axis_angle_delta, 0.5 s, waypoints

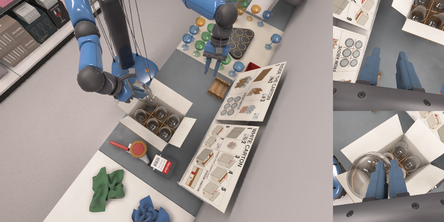R 734 -264 496, 23 60 -77, 97 -16 16, 10. L 818 51 504, 36 -23 -90, -84 -50 -21, 30. Base. Camera 995 -381 1105, -22 24 -94, 59 81 7

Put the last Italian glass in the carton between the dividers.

right position: -2.2 5.9 -15.2; rotation: -0.98 0.20 -0.04 18.8; gripper: 0.0
left position: 0.0 0.2 0.0; rotation: -0.99 -0.14 0.04 0.1
base: 0.0 0.0 0.0
